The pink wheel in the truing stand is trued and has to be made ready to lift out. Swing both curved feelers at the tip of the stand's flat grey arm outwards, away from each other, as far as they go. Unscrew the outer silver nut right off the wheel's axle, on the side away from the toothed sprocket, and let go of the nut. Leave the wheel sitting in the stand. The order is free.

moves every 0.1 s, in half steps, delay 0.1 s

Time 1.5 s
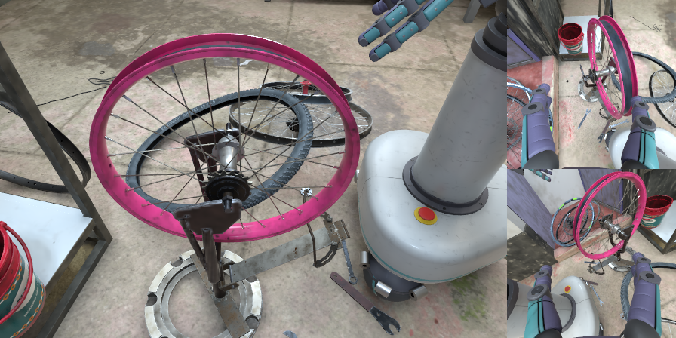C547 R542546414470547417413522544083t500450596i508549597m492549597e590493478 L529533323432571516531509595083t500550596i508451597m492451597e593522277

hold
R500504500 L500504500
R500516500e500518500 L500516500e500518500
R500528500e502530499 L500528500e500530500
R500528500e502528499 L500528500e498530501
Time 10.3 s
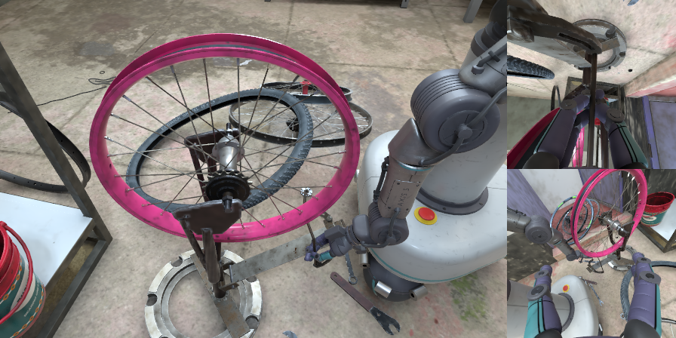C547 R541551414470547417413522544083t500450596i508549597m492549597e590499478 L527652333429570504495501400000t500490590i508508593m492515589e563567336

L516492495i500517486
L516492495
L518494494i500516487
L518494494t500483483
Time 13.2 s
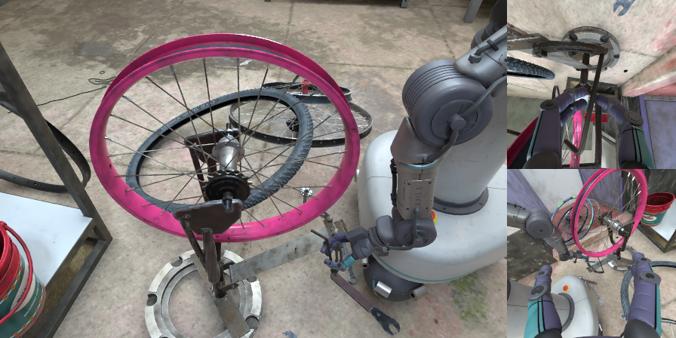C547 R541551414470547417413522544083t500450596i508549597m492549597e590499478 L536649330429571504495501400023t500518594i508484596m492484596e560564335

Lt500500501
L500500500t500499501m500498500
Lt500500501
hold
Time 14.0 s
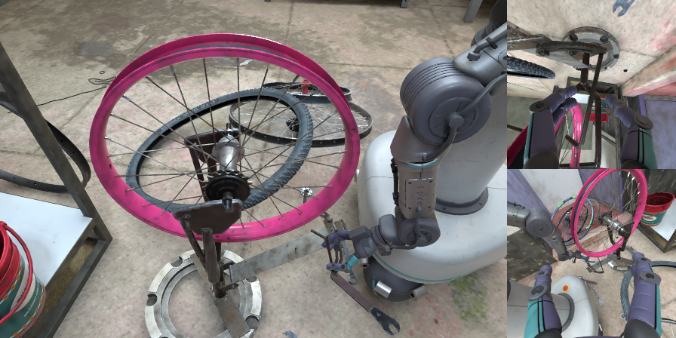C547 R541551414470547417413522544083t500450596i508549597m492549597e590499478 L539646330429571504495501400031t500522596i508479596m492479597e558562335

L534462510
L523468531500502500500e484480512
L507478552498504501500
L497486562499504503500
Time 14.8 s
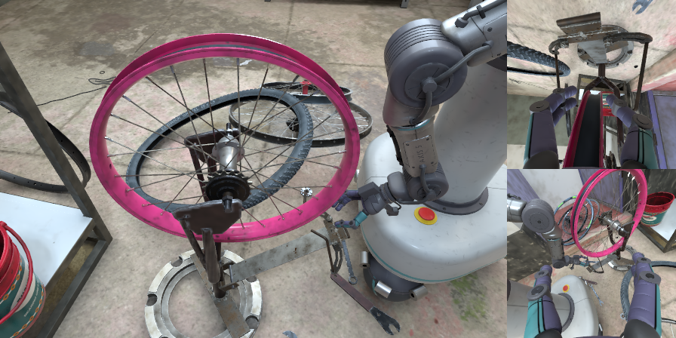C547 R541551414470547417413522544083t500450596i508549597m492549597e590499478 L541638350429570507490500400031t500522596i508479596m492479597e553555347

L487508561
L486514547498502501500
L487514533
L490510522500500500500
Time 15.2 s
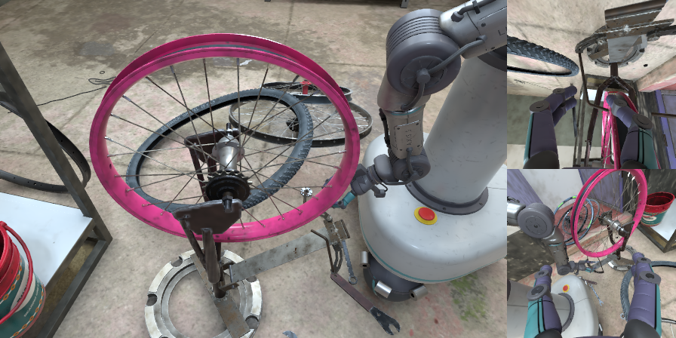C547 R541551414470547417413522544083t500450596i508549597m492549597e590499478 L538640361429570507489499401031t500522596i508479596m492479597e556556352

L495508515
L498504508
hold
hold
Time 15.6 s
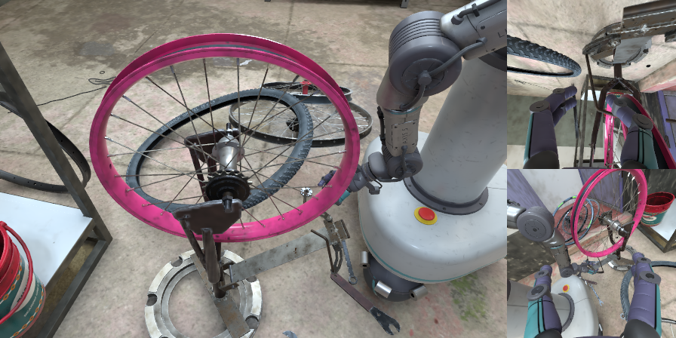C547 R541551414470547417413522544083t500450596i508549597m492549597e590499478 L538641363429570507490500401031t500522596i508479596m492479597e557557353

hold
L494506501t500496499i500503500m500503500
L487512501t500494499i500505500m500505500
L480518502t500495500
L477524504t500496500i500504500m500505500
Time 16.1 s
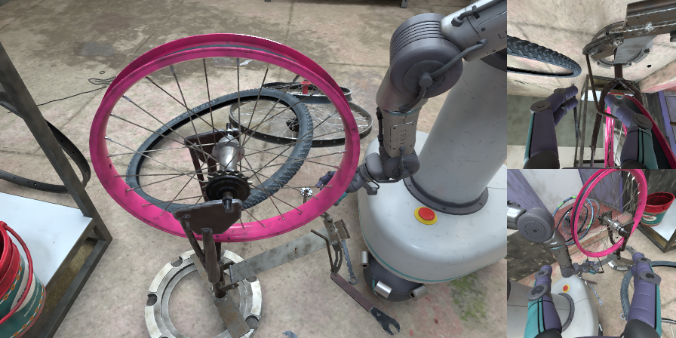C547 R541551414470547417413522544083t500450596i508549597m492549597e590499478 L536643363429570507489500401025t500518596i508482596m492482597e558559352

L474524503t500496500i500504500m500505500
L476524502501502502500t500495500i500504500
L476524502i500504500m500505500
L476524502500500500500t500496500i500504500m500505500
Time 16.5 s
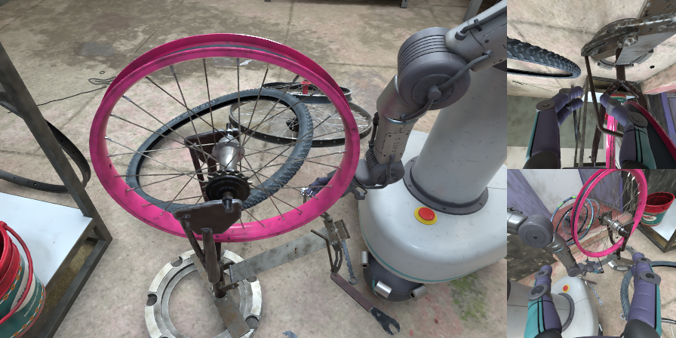C547 R541551414470547417413522544083t500450596i508549597m492549597e590499478 L530648364428569508489500401015t500513596i508486596m492487597e564565351

L479520503t500496500i500504500
L485514502t500495500i500504500m500505500
L489508502t500496500i500504500m500505500
L493506500t500495500i500504500m500505500
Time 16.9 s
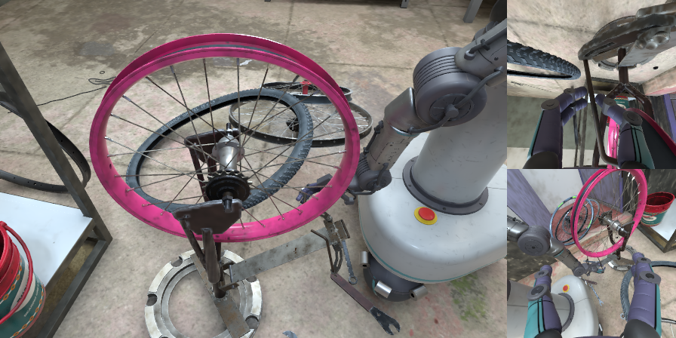C547 R541551414470547417413522544083t500450596i508549597m492549597e590499478 L526652364428569508489500401006t500508596i508491596m492492597e571570350

Lt500495500i500504500m500505500
Lt500495500i500504500m500504500
Lt500497500i500504500m500503500
Lt500499500i500501500
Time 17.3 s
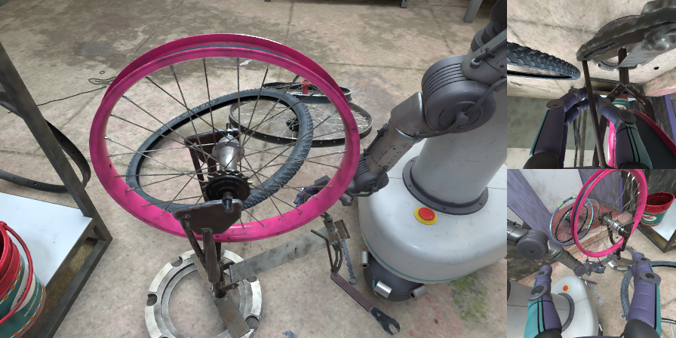C547 R541551414470547417413522544083t500450596i508549597m492549597e590499478 L526653364428569508489500401000t500503596i508495597m492497597e572571350

Lt500491495i500507497m500508496
Lt500480486i500515491m500517490
Lt500478483i500517489m500519488
Lt500487492i500509495m500511494
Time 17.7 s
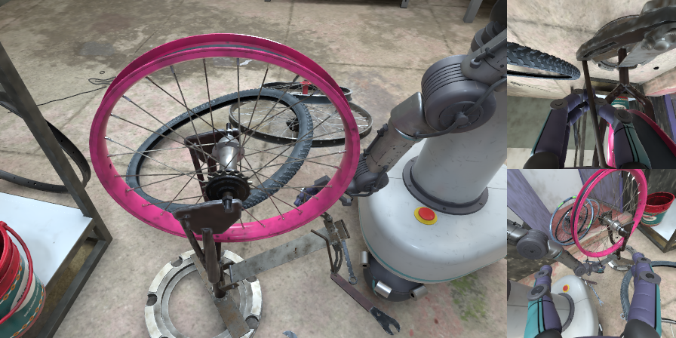C547 R541551414470547417413522544083t500450596i508549597m492549597e590499478 L525653364428569508489500401000t500497593i508501594m492505593e572571349

Lt500483486i500513492m500512492
Lt500480480i500517488m500513489
hold
L508496502t500482483i500517488m500512491
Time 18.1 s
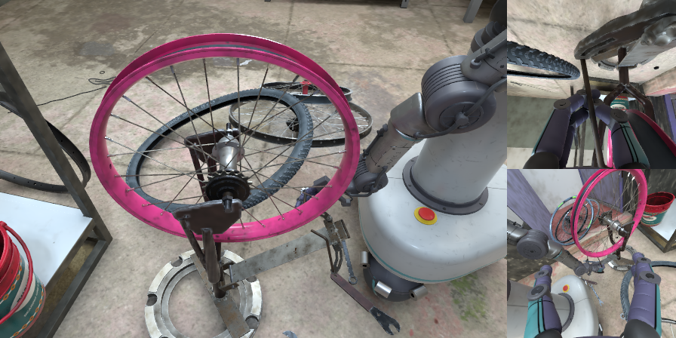C547 R541551414470547417413522544083t500450596i508549597m492549597e590499478 L525653364428569508489500401000t500490588i508505592m492511589e572571349

L514490501t500485488m500511493
L516490504t500486489i500517488
L515494505t500485487i500519486m500511492
L514496508t500484485i500520485
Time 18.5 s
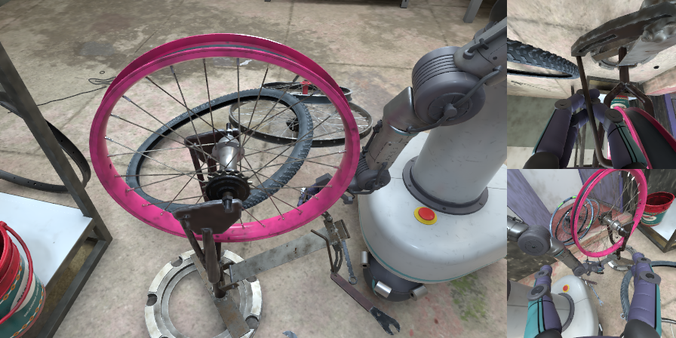C547 R541551414470547417413522544083t500450596i508549597m492549597e590499478 L527651365428569508489500401000t500489590i508503594m492513589e568568351

L514494508t500484483
L517494509
L517494509t500483482
L517494506t500484483
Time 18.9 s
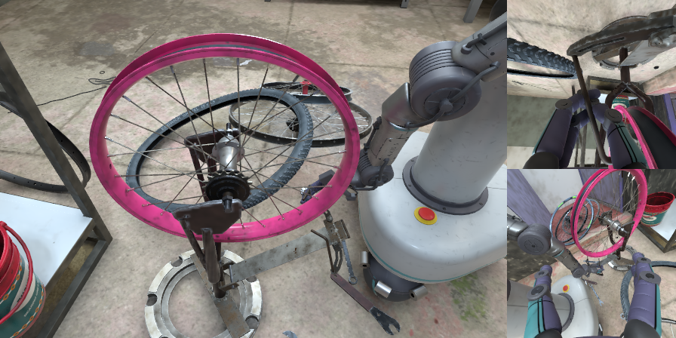C547 R541551414470547417413522544083t500450596i508549597m492549597e590499478 L529650367428569508489500401000t500488589i508504593m492514589e567567352

L517494506i500519486
L516494507t500485484
L517494506
L516494504i500518487
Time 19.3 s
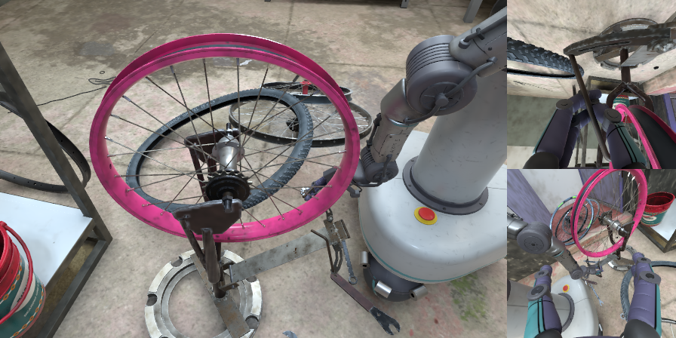C547 R541551414470547417413522544083t500450596i508549597m492549597e590499478 L531649368428569508489500401000t500488589i508505593m492514589e565565353

L515494505
L515494505t500484482
L516494504t500483483
hold
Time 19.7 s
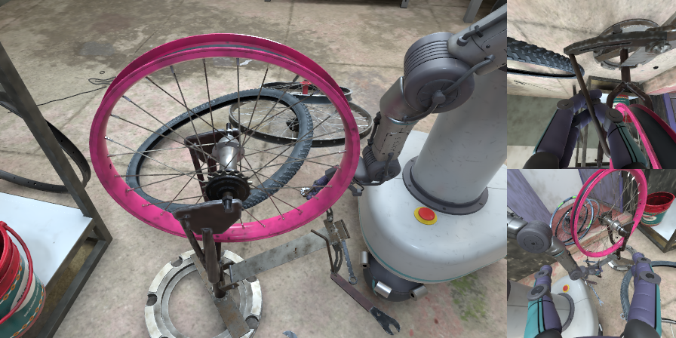C547 R541551414470547417413522544083t500450596i508549597m492549597e590499478 L531649368428569508489500401000t500490590i508505593m492515588e565565353

L516496504
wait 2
Lt500489491i500510494m500505497
Lt500500499i500501500m500501500
Lt500500499i500500499m500500499
L515496505t500499499i500500499m500500499
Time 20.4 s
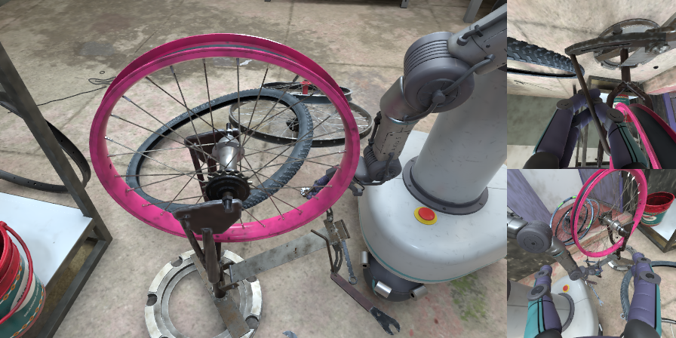C547 R541551414470547417413522544083t500450596i508549597m492549597e590499478 L532648368428569508489500401000t500493592i508503595m492514590e565564353

Lt500499499m500499499
Lt500500499i500500499m500498500
Lt500507501i500493500m500487504
Lt500516503i500487501m500479506
Lt500524503i500480501m500479507
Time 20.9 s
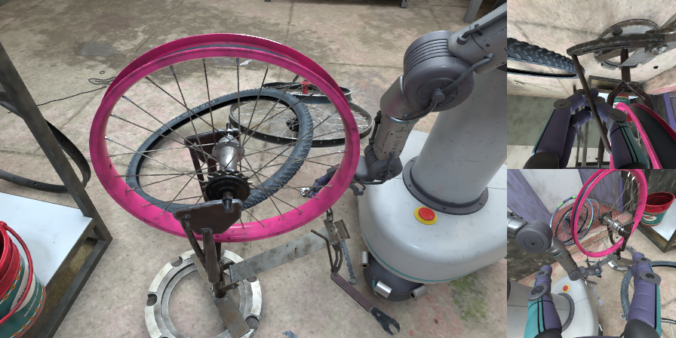C547 R541551414470547417413522544083t500450596i508549597m492549597e590499478 L532648369428569508489500401000t500498592i508498594m492505591e564564354

L510498501t500527501i500475501m500478507
Lt500522501i500479500m500479505
Lt500511501i500488501m500483502
Lt500507502i500492501m500485500
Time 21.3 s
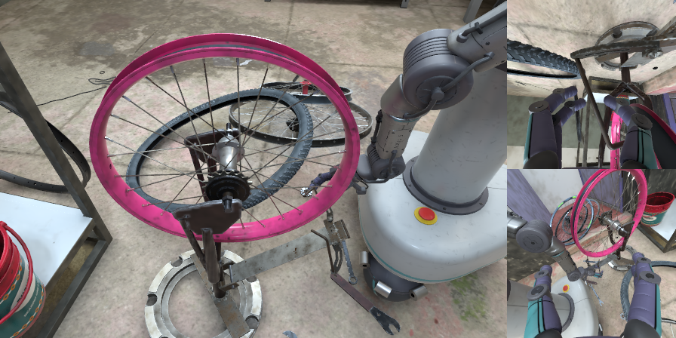C547 R541551414470547417413522544083t500450596i508549597m492549597e590499478 L533648369428569508489500401031t500522595i508476596m492485597e564564354

Lt500505501m500489500
Lt500504501
Li500501500m500496500
Li500501500
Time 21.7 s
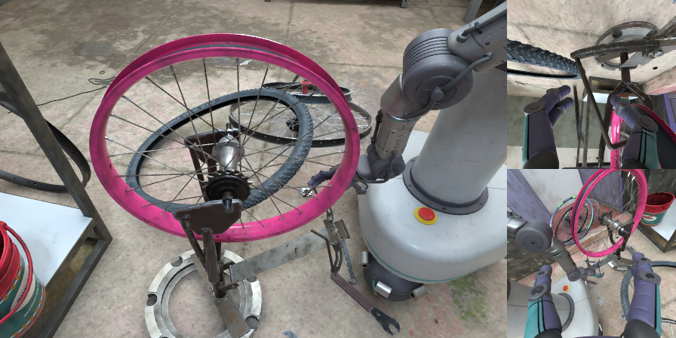C547 R541551414470547417413522544083t500450596i508549597m492549597e590499478 L533648369428569508489500401043t500527596i508472597m492474597e564564354

L506494499
L520482498
L531468501
L535460508e472468507
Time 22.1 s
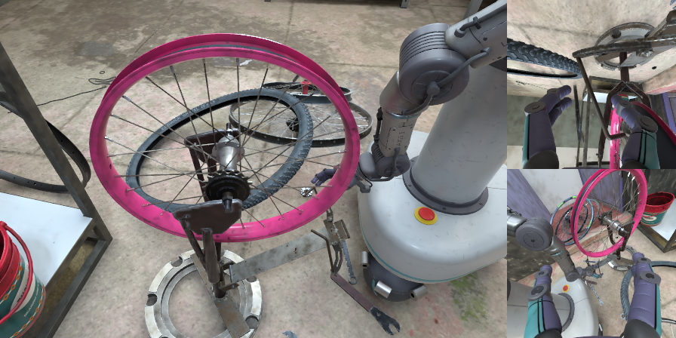C547 R541551414470547417413522544083t500450596i508549597m492549597e590499478 L537644368428569508489500401043t500528596i508473597m492473597e561560355

L529458522e476472507
L515464542e485480506
L506472550e491488505
L500478544e496492505
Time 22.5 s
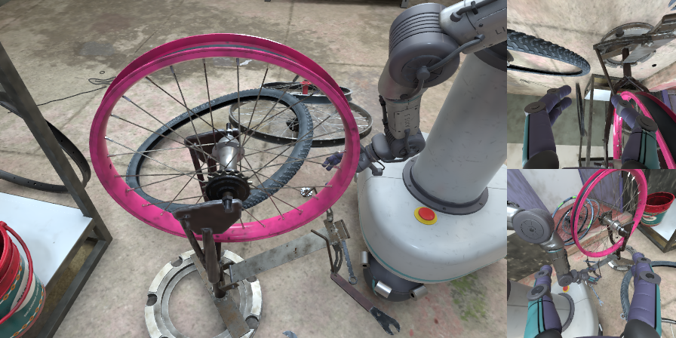C547 R541551414470547417413522544083t500450596i508549597m492549597e590499478 L541637376428569508489500401043t500528596i508473597m492473597e557556357

L500486528
L500494512
L499498503
hold
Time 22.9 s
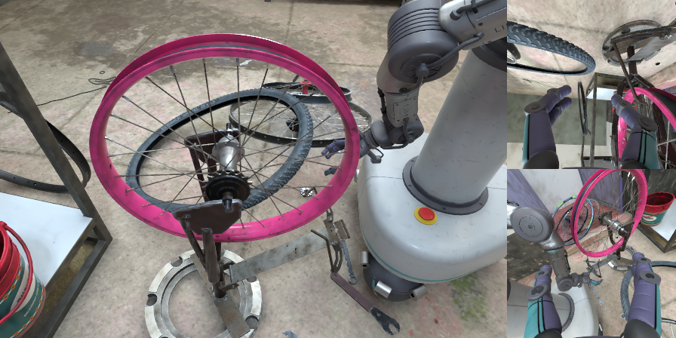C547 R541551414470547417413522544083t500450596i508549597m492549597e590499478 L541635380428569508489500401043t500528596i508473597m492473597e557555357

hold
L496498500502498499500
L475490493504486500500
L443476485508468502500e481474504
L410458476518446503500e473454513
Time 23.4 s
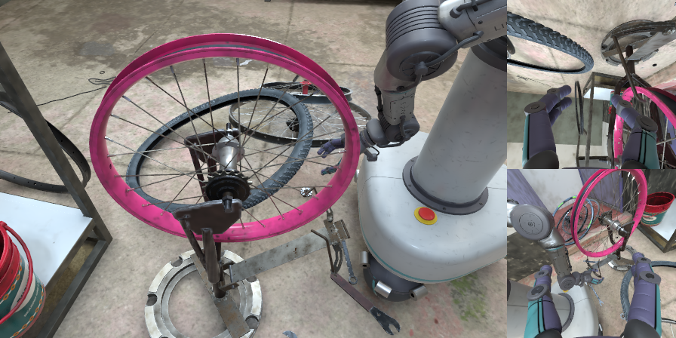C547 R541551414470547417413522544083t500450596i508549597m492549597e590499478 L535633378428569502500503400043t500528596i508473597m492473597e555553357

L384436472530428508500e468434512
L375414471542414513500e466422508
L379400478553410516500e469416506
L392394489560414516500e477412509
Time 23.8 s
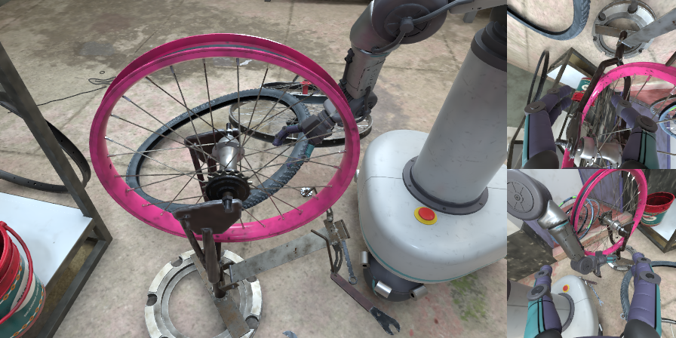C547 R541551414470547417413522544083t500450596i508549597m492549597e590499478 L510616372428566478554533422043t500528596i508473597m492473597e548537359

L411398498559424519500e486422508
L436414505551440517500e492438502
L461440504537462511500e495460503
L480470502517482506500
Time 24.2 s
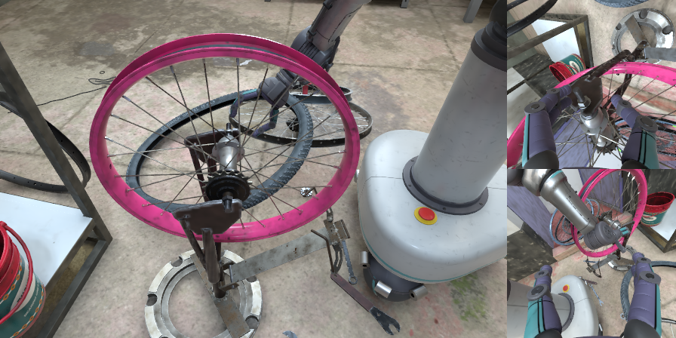C547 R541551414470547417413522544083t500450596i508549597m492549597e590499478 L495598372432568472573561470043t500528596i508473597m492473597e546523360

hold
hold
hold
L493510492
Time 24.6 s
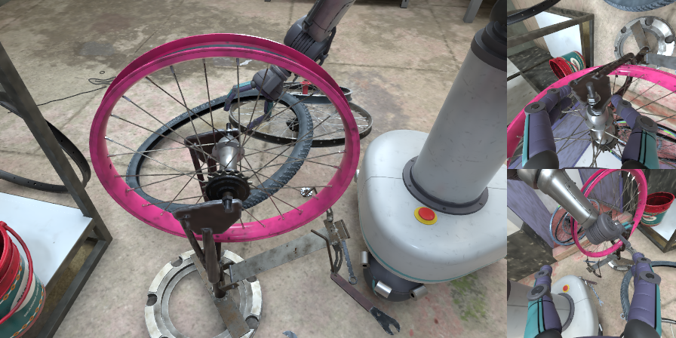C547 R541551414470547417413522544083t500450596i508549597m492549597e590499478 L494597372432568472573562473043t500528596i508473597m492473597e546523361

L484520484
L476518479
L476512482
L486506487
